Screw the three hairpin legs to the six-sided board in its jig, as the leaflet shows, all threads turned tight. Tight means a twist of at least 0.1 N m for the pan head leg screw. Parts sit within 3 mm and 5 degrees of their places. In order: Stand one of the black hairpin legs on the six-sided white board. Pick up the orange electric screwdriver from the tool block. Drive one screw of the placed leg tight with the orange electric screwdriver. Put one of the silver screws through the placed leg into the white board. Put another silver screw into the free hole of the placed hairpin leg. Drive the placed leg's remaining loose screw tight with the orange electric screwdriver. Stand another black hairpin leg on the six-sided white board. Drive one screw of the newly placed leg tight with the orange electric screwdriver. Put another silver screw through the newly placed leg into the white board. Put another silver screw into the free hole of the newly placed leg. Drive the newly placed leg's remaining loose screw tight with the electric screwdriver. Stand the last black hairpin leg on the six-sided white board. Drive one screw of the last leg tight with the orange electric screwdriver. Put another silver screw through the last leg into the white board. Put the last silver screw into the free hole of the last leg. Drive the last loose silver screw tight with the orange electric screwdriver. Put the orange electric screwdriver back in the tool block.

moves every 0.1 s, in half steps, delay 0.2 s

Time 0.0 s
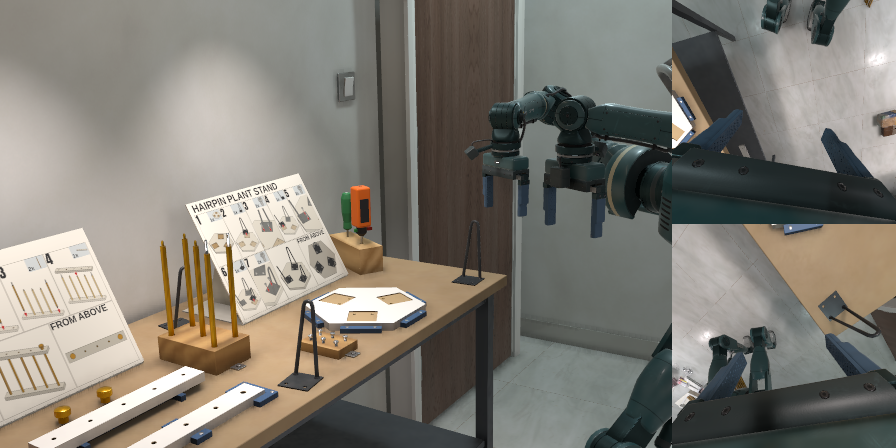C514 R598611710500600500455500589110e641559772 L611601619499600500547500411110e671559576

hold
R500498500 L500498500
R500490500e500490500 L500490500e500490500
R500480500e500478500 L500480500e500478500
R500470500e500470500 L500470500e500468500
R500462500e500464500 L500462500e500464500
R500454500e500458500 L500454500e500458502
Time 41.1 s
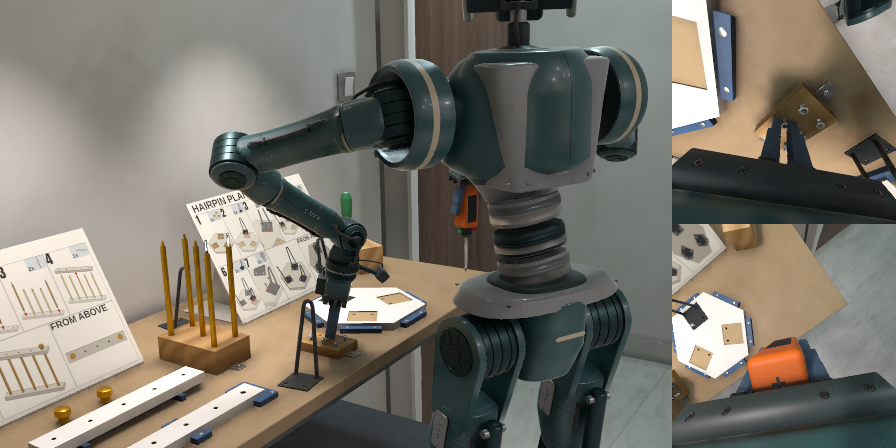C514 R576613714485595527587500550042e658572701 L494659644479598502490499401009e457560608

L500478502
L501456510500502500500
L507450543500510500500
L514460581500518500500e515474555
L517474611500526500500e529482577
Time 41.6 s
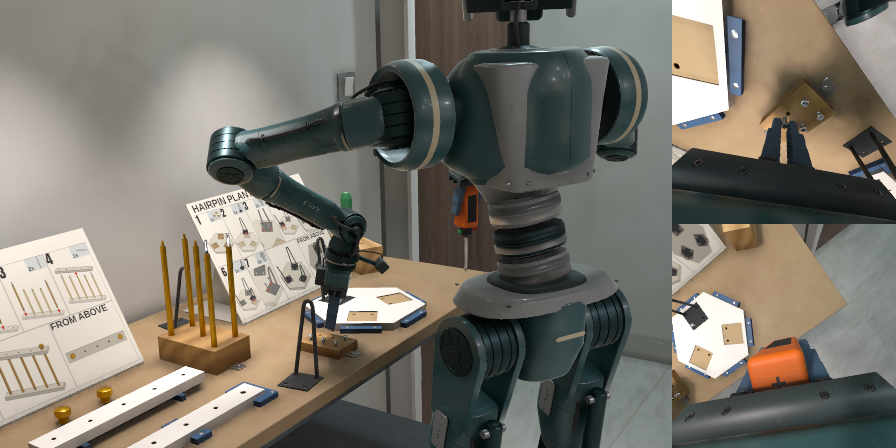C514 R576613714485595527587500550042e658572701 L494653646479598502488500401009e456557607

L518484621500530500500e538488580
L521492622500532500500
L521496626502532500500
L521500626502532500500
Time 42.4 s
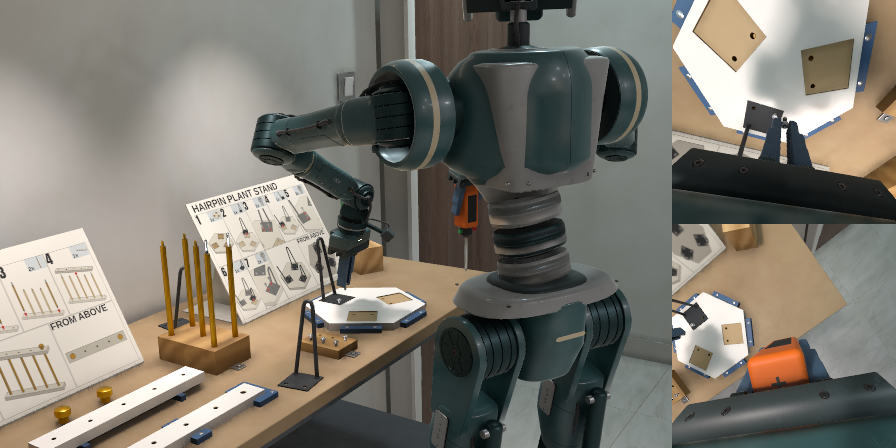C514 R576613714485595527587500550042e658572701 L502648697482598510447499415009e473555637

L503536524
L498524504
hold
hold
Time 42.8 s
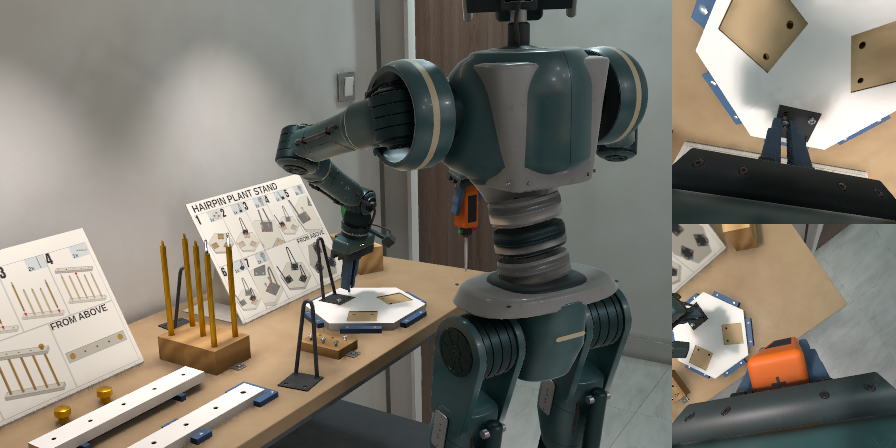C514 R576613714485595527587500550042e658572701 L504655708483598512441499419009e484561644

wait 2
L498506500
L498512500
L500512500
L500510498
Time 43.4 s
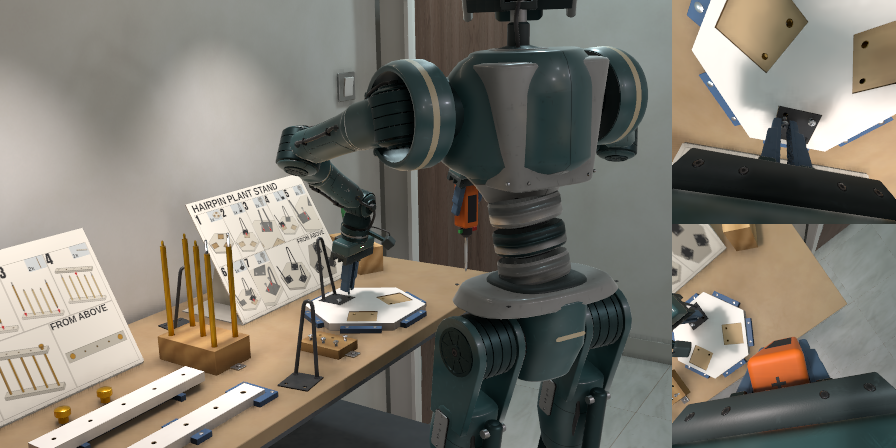C514 R576613714485595527587500550042e658572701 L503656708483598512441500419009e484562644

L500510498
L500512500
L500510500
L500508500
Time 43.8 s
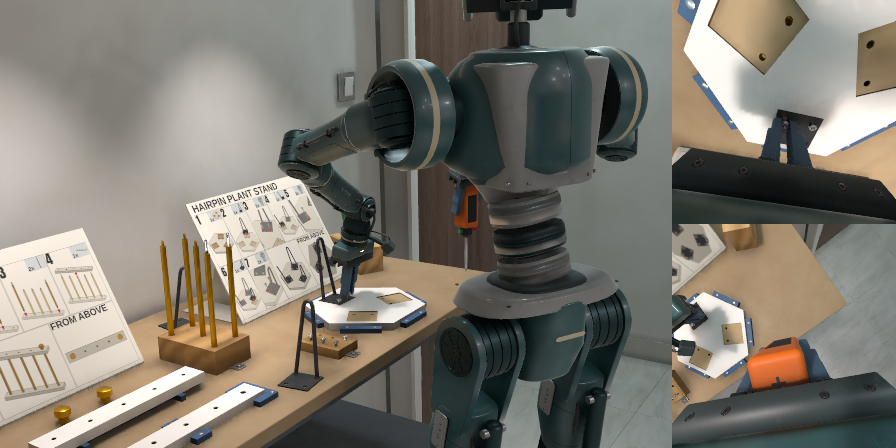C514 R576613714485595527587500550042e658572701 L503658708483598512441500419009e485564644

hold
hold
hold
L500502500500500500512
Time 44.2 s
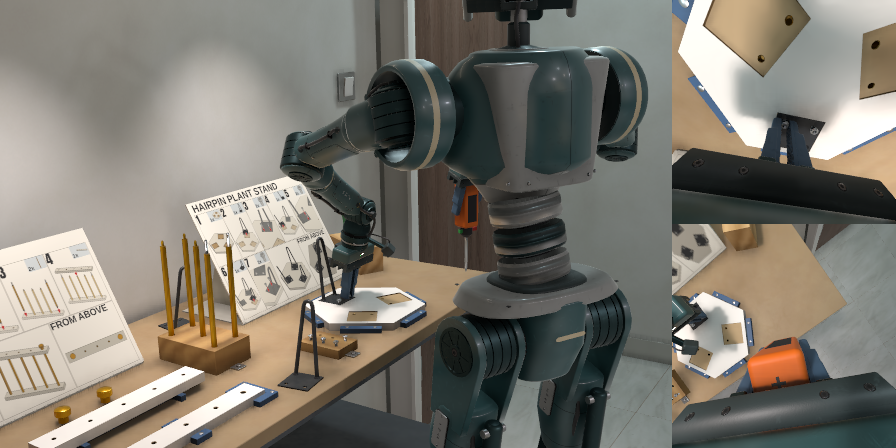C514 R576613714485595527587500550042e658572701 L503660708483598512441499419009e486565644

hold
hold
hold
hold
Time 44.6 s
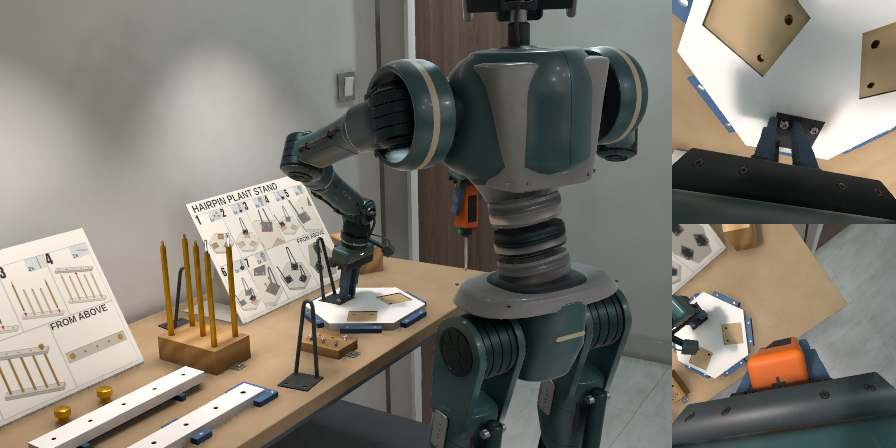C514 R576613714485595527587500550042e658572701 L503660708483598512441499419021e486565644

hold
L500480500500498500519
L500454498500494500500
L495430495498478500500
L493424489496458498500
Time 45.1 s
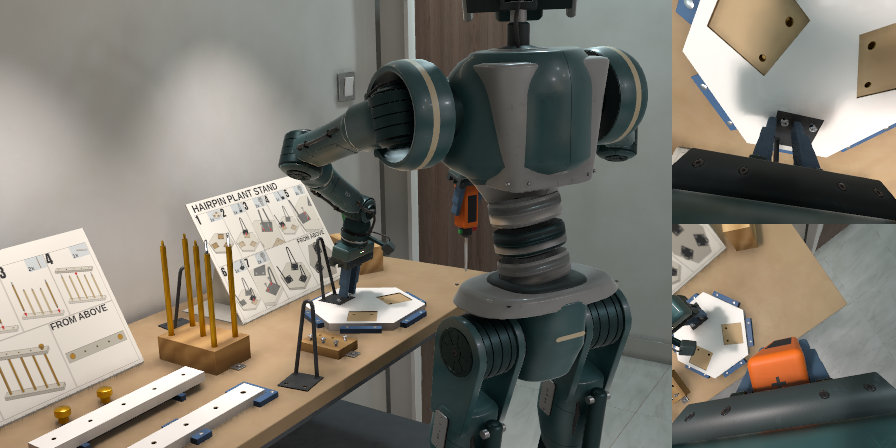C514 R576613715485595527587500550042e658572701 L503657708483598512442499419027e485564644

L490430485496444498500
L487448479496438498500
L485458476498436498500
L483466472498438496500
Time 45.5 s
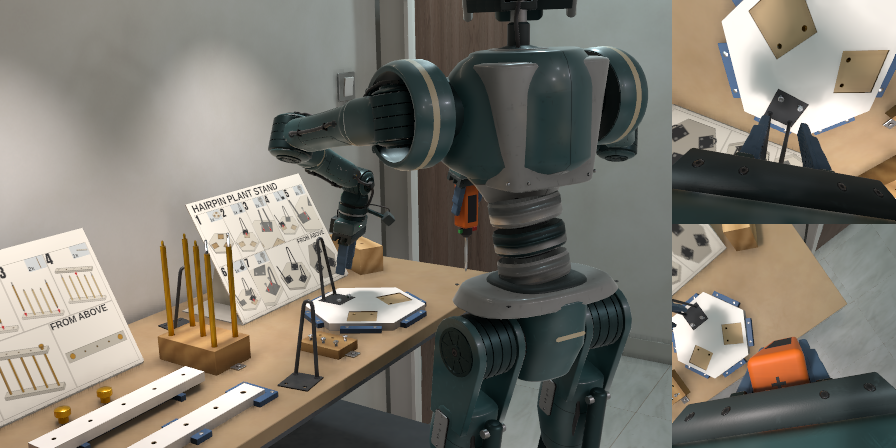C514 R576613714485595527587500550042e658572701 L502642705481598504472498404040e481555644

L478476466498436496500
L475484463498436496500e476490481
L474488465498438496500e475490479
L470492467498438496500
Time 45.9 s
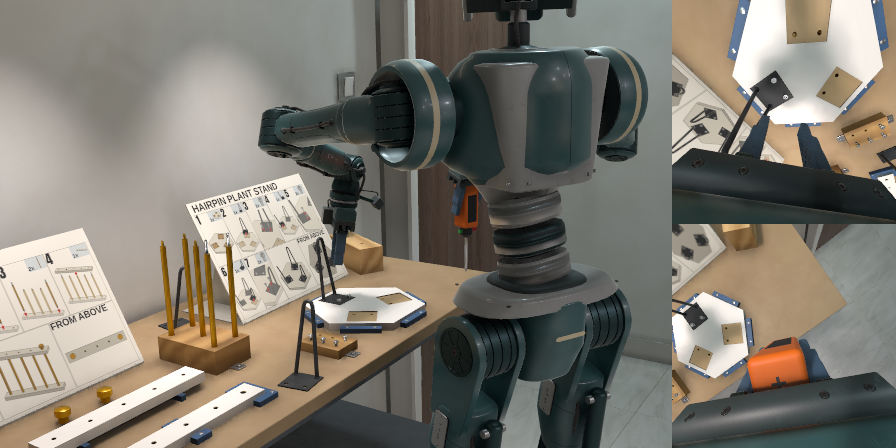C514 R576613714484595527587500550042e658572701 L497635698484599494520497402040e476552640

L466492472498436496500
L465492476500436496500
L463492480500436498500
R496498498 L462492482500438498500
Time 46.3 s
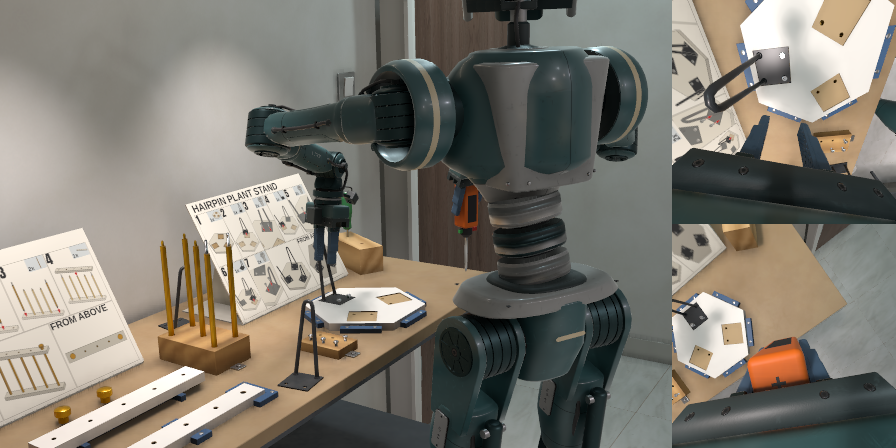C514 R576613714485595527587500550042e658571701 L491633692492599487563495422040e470551635

R479496494500498500500 L460492485502438496500
R457496491500496500500 L460492485502436496500
R430494486500490500500 L460492487502436498500
R407494481500482500500 L458492489502436498500
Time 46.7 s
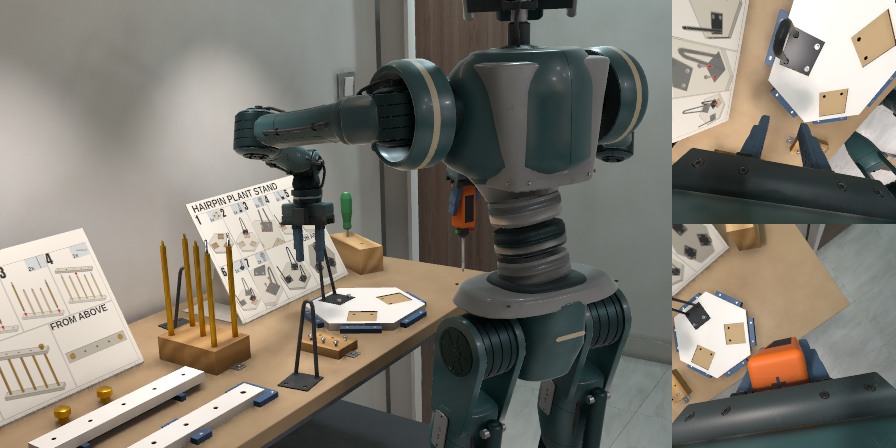C514 R573613714484595527586500551042e656572701 L482631688501599486591493460040e465551628

R391492479502474500500 L459492491502438498500
R382492476502470500500 L457490493502436498500
R382492474500470500500e394502503 L457492493504436498500
R382492474500470502500e395500494 L457492495504436500500e485490472
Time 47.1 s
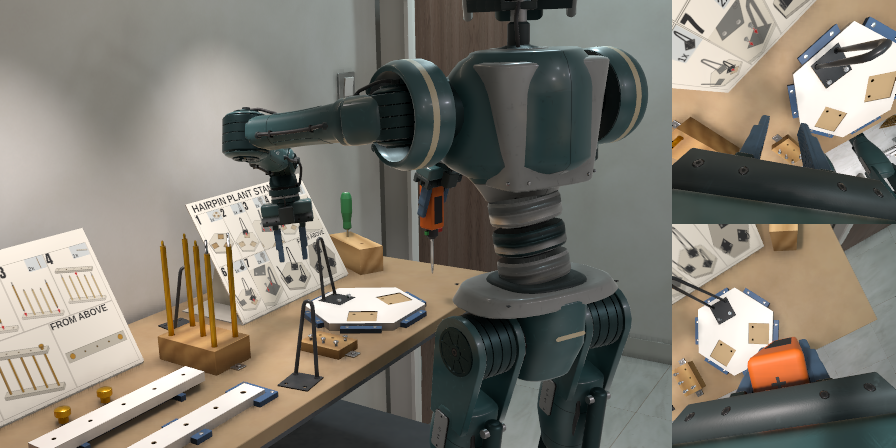C514 R552612710481595524577499563042e638574705 L473629686509599490599492507040e461551621

R382492474500470502500e398490490 L459492495502438500500
R380492474500470500500e397482484 L457490495502438500500
R382496476500470500500e398482476 L455492495504438500500
R384502476500470502500e401484467 L455492495504438500500
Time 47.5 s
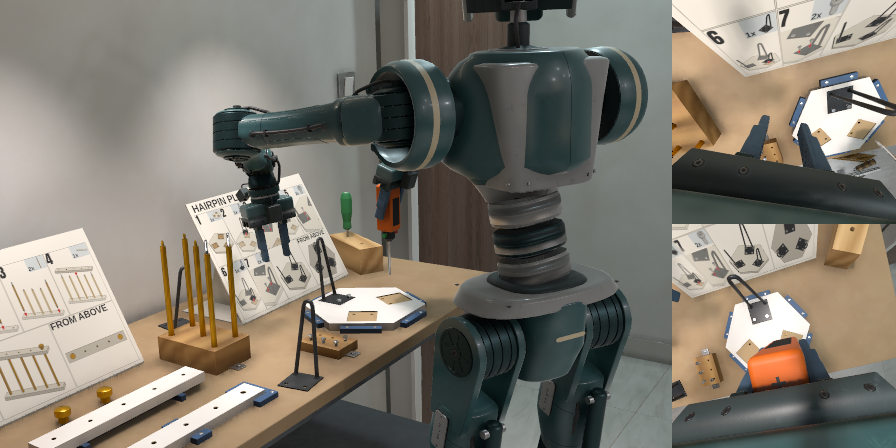C514 R526611705476595519561500579042e615573704 L464628684512599498585491552040e457549615

R394512476500476502500 L455490495504436502500
R413522482502486502500 L455490495502436502500
R446532490502492502500 L453492496502436502500
R479534496 L453492496502436502500
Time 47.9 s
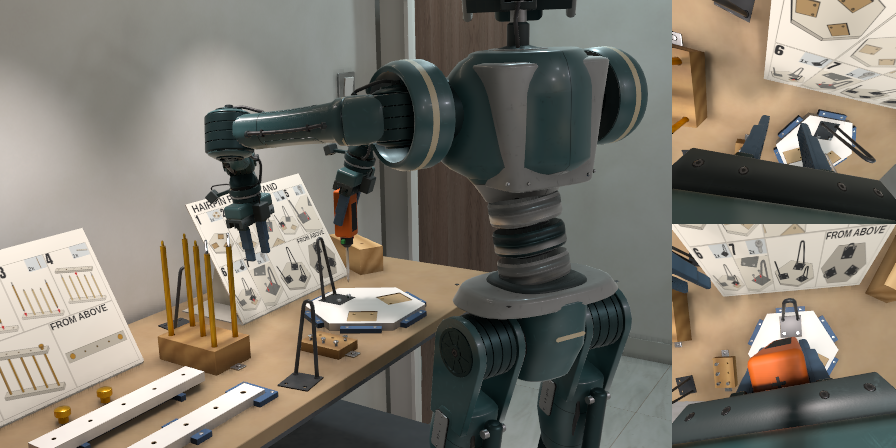C514 R502613700473595514545500589042e593569697 L454626683511599507551488585040e455548609

R498522500 L453490496502436504500
L453490496502436504500
L453492494502436504500
L453492494500438502500
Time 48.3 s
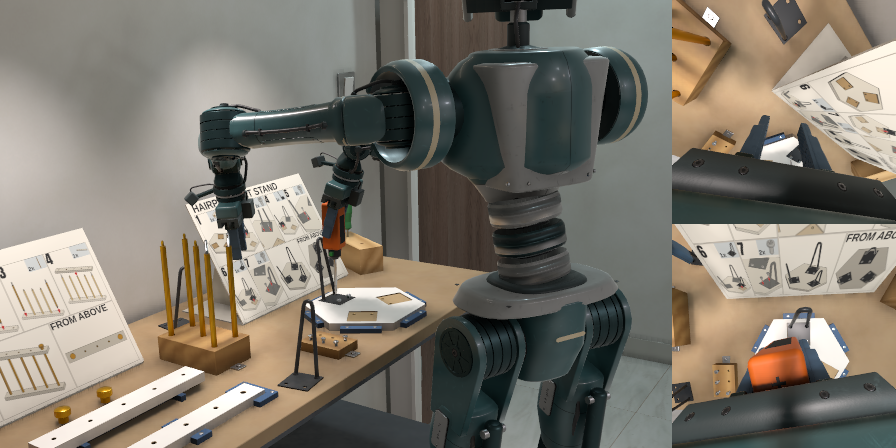C514 R498619699472595514543500590042e587570693 L444624682504599513506487599040e453547605

L451490492500438502500
L449490492500438504500
L436488489500440504500
L430488488500446504500
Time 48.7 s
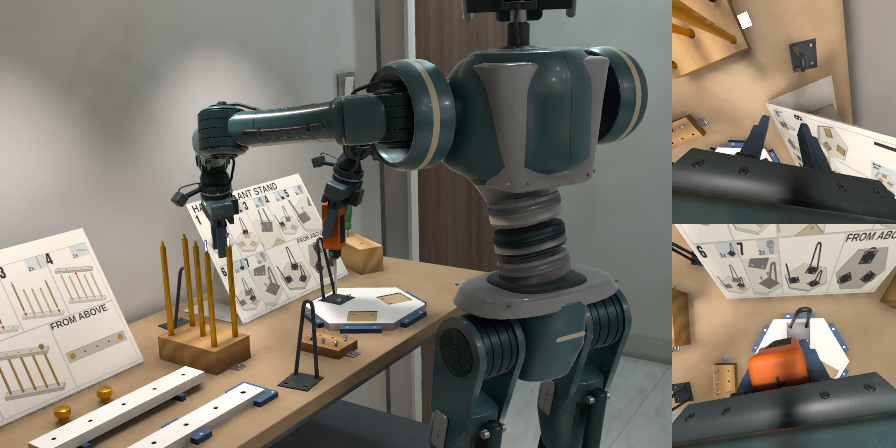C514 R498619699472595514543500590042e587570693 L433622681496599514460486590040e453546603

L438488489500466502500
L455490493500486500500
L475496495
L492500499
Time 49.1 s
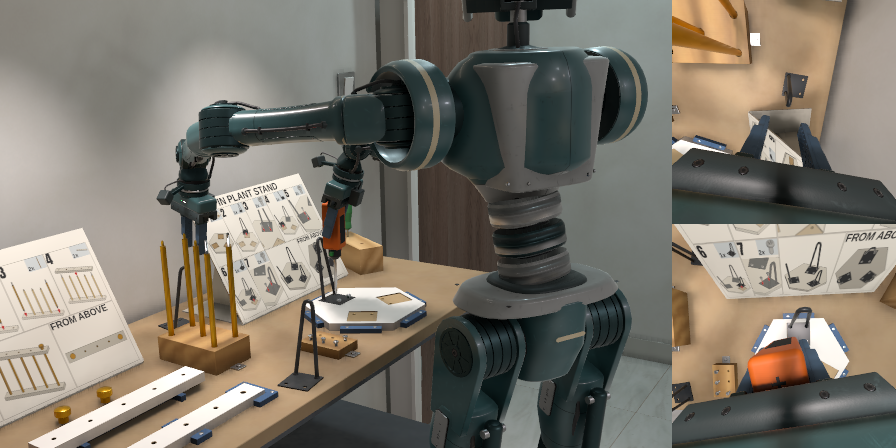C514 R498619699472595514543500590042e587570693 L419619678490599512433484573040e453546604

L500500500500500502500
hold
hold
R507508505
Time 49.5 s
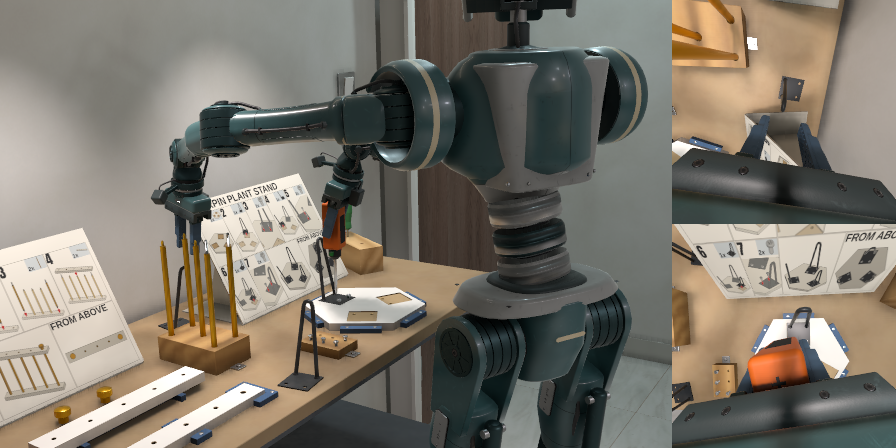C514 R498619699472595514543500590042e587570693 L417619678489599512432484572040e453546605

R511518509
R509516507
R502506502
R500504500
